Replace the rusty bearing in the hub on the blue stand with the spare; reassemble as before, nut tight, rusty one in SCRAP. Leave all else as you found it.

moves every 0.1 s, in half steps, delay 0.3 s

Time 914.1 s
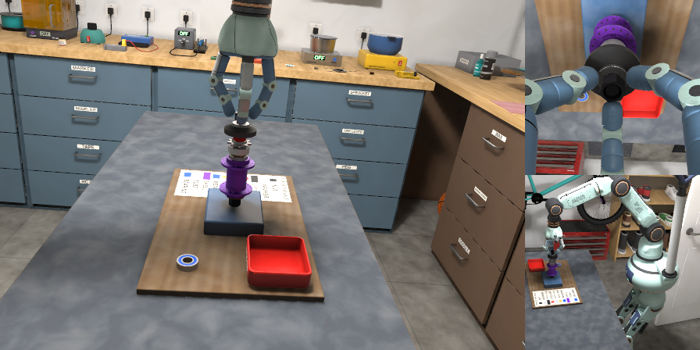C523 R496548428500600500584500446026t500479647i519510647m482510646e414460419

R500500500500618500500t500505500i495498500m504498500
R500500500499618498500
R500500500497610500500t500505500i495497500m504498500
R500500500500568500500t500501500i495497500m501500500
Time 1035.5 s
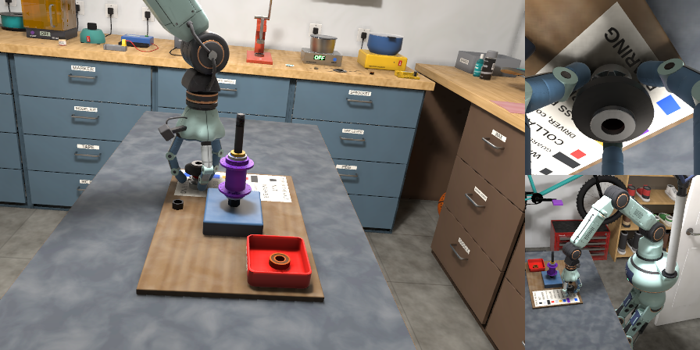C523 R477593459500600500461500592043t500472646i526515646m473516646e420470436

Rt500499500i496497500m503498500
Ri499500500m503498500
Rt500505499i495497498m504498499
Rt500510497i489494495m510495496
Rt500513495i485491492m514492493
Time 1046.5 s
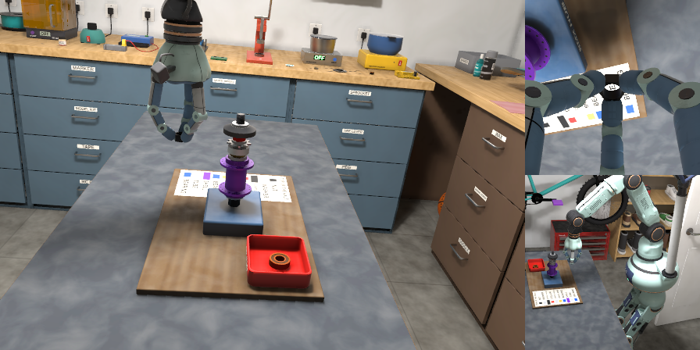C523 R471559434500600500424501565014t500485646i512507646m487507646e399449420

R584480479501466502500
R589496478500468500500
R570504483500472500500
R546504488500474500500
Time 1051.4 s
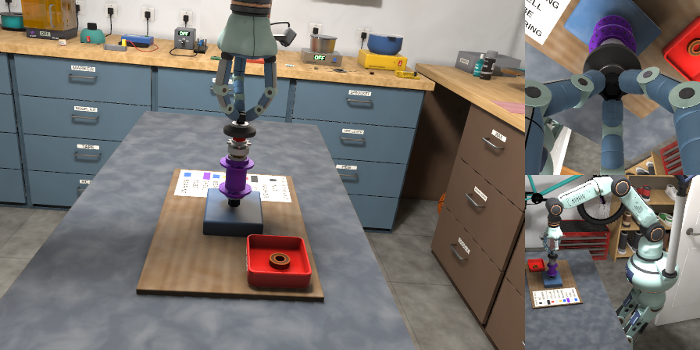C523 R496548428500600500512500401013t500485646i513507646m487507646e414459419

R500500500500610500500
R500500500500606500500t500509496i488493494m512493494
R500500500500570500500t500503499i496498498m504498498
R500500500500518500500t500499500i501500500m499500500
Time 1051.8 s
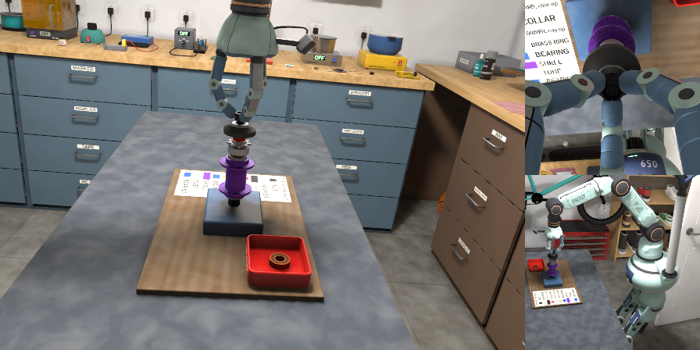C523 R496548428500600500435500424013t500485646i512507646m487507646e414459419

R500500500500458500500t500497500i502502500m497501500
R500500500500410500500t500495500i504502500m496502500
R500500500500386500500
R500500500500382500500t500498500
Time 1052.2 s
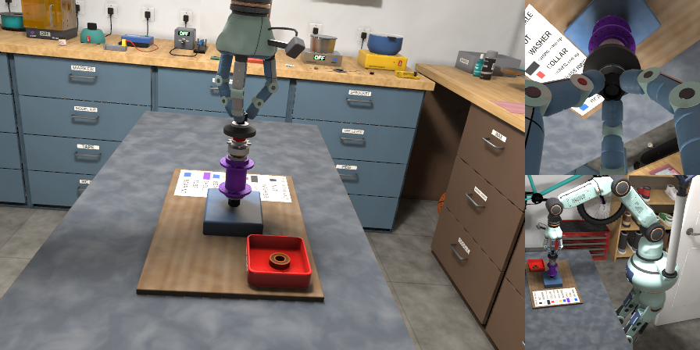C523 R496548428500600500406500465015t500484646i513508647m486508646e414459419

R500500500501384502500i502501500
R500500500501384502500m499501500
R500500500501382502500t500499500
R500500500503380500500
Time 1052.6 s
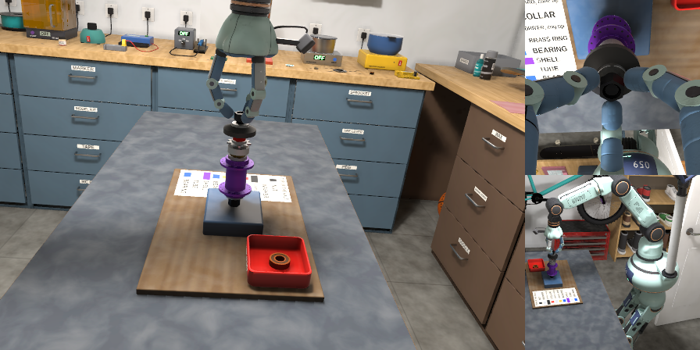C523 R496548428500600500457500410024t500480646i517510647m482510647e413459419

R500500500503382500500
R500500500500382500500
R500500500500384500500i501500500
R500500500501384502500
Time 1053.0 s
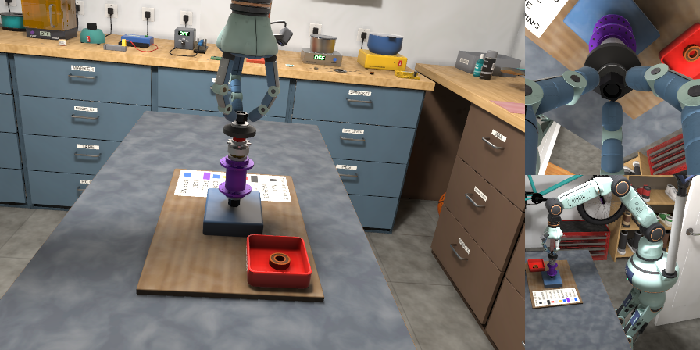C523 R496548428500600500541500409026t500479646i518510647m482510647e414459419

R500500500501382502500
R500500500501382502500
R500500500502384499500
R500500500502382499500
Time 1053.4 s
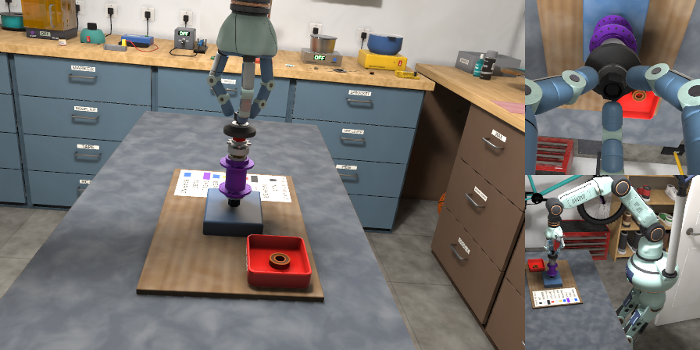C523 R496548428500600500596500473026t500479646i518510647m481510647e414459419

R500500500501382502500
R500500500501384502500
R500502500500384500500
R500500500500382500500
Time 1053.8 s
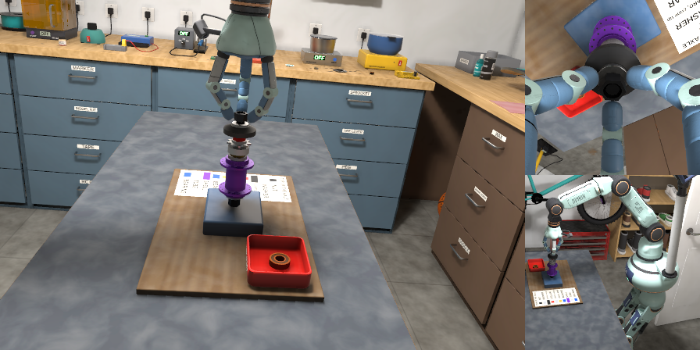C523 R496548428501600500583499556027t500479646i519510647m481510647e413459419

R500500500500382500500
R500500500501384502500t500504500i495498500m504498500
R500500500501384502500
R500500500500390500500t500504500i495497500m504498500
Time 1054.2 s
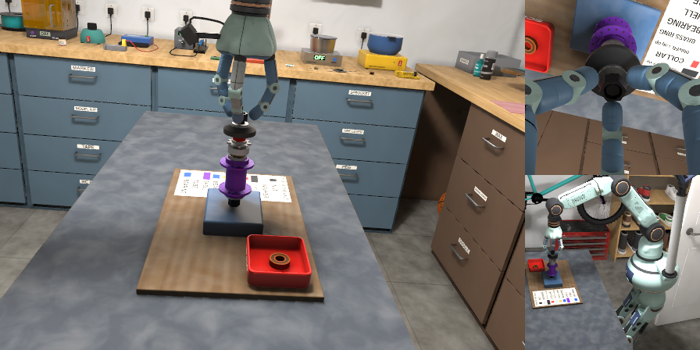C523 R496548428500600500510500600027t500479646i519510647m481510647e414459419

R500500500502430499500t500504500i495497500m505497500
Rt500504501i495497500m505497500
R500500500500496500500t500500501i499499499m505497500
Rt500504498i493496496m506497497
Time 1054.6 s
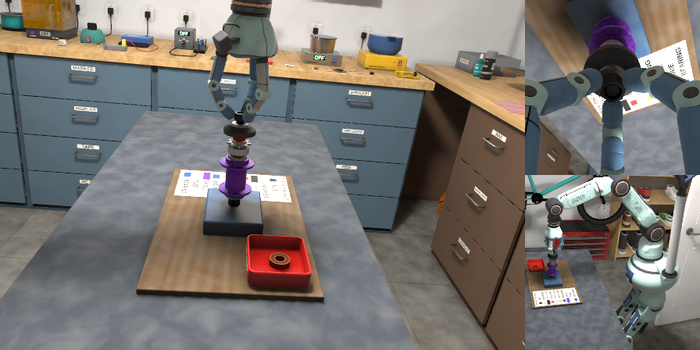C523 R496548428500600500432500573019t500482646i515509647m484509647e414459419

R500502500500508500500t500509495i487492492m512493492
R502502499500550500500
R502500499500594500500
R500500500497612500500t500509495i487493492m511493493
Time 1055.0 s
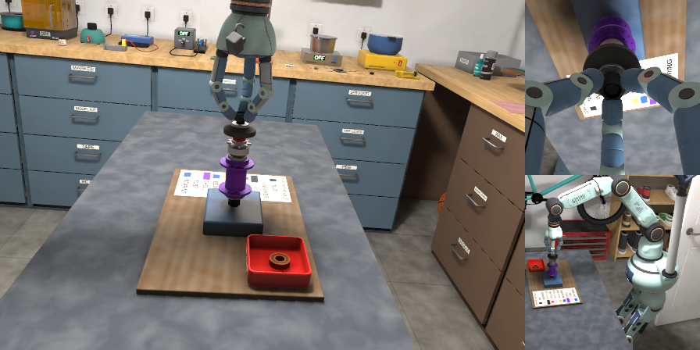C523 R496548428500600500424500565016t500483648i514508648m486508648e414459419

R500500500497614500500t500510495i485492492m513492493
R500498500500618500500t500511494i484491490m515491491
R502498499500618500500t500512494i483491490
R502500499499616498500
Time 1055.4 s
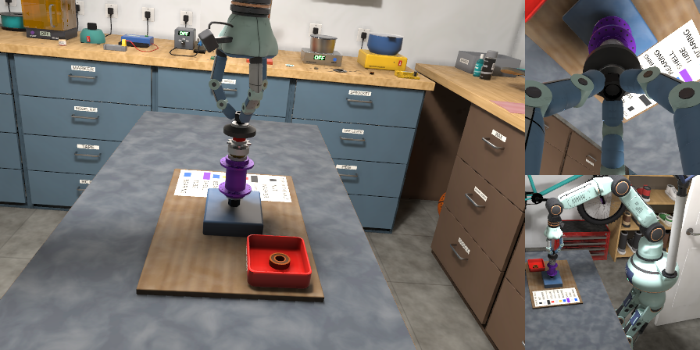C523 R496548428500600500471500596014t500485646i513507647m487508646e414459419

R500498500499616498500
R500498500500618500500
R500498500500616500500
R500498500497616500500
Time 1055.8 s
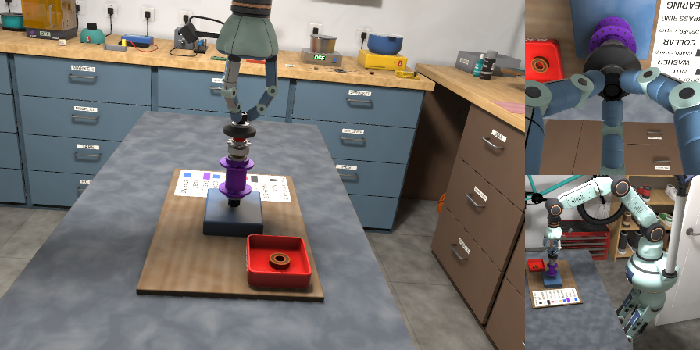C523 R496548428500600500554500584014t500485646i513507646m487507646e414459419

R500498500497616500500
R500498500500618500500
R500498500500618500500
R500498500499618498500
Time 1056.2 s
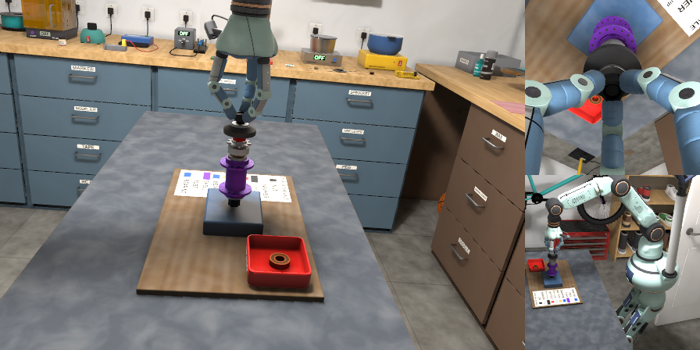C523 R496548428500600500599500513014t500485646i513507646m487507646e414459419

R500498500499618498500
R500498500499616498500
R500498500499616498500
R500498500500620500500
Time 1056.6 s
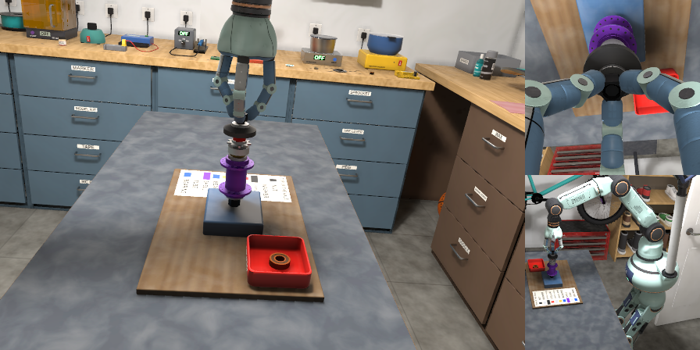C523 R496548428500600500573500432014t500485646i513507646m487507646e414460419

R500498500500616500500
R500498500498616501500
R500498500497616500500
R500498500499618498500
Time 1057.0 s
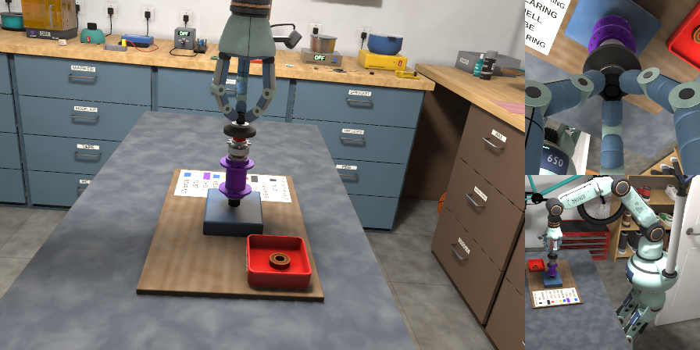C523 R496548428500600500495500400014t500485646i513507646m487507646e414459419

R500498500499612498500t500509495i488493493m512493493
R500498500500572500500t500503499i496497498m504498498
R500498500500520500500t500499500i501500500m499500500
R500498500500458500500t500497500i503502500m497501500
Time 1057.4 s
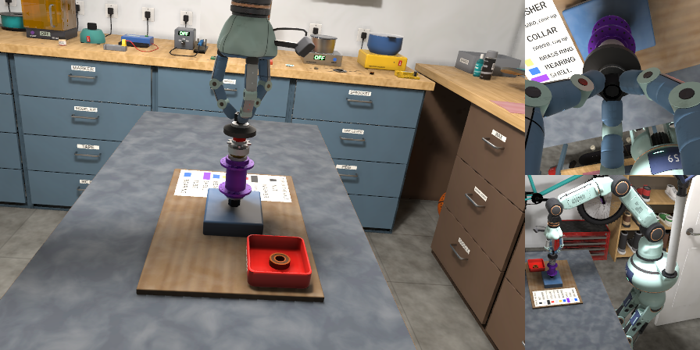C523 R496548428500600500421500439014t500485646i513507646m487507646e414459419

R500500500500408500500t500495500i504502500m496502500
R500500500501386502500
R500500500501384502500t500498500
R500500500501382502500t500499500i502501500
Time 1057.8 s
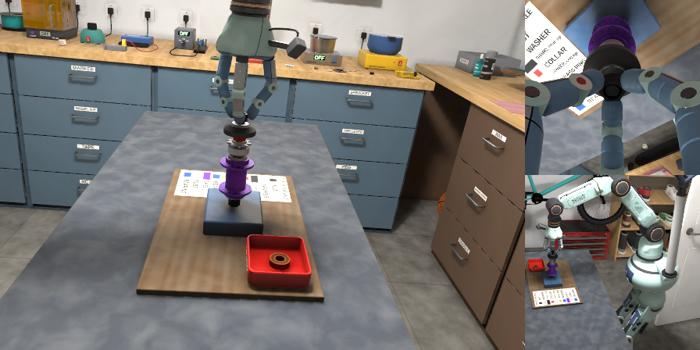C523 R496548428500600500408500462017t500484646i514508647m486508647e414459419

R500500500500382500500m499501500
R500502500502382499500
R500500500503384500500t500499500
R500500500501382502500
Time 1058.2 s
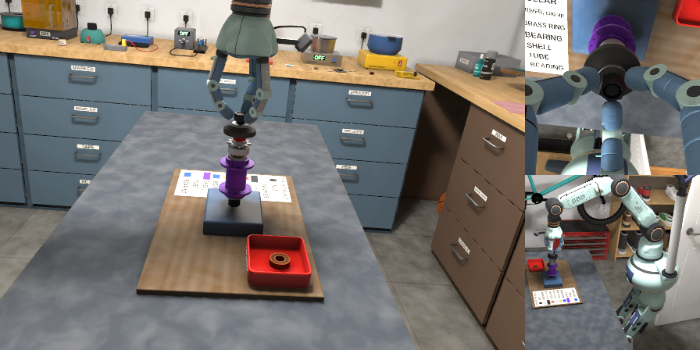C523 R496548428500600500476500403024t500480646i517510647m482510647e414459419

R500500500500382500500
R500500500500382500500
R500500500501382502500
R500500500501384502500
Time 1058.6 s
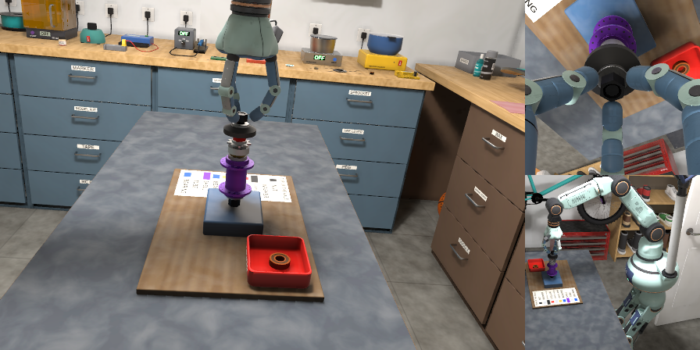C523 R496548428500600500559500419026t500479646i518510647m482510647e414459419

R500500500501382502500
R500500500500384500500
R500500500500384500500
R500500500501384502500
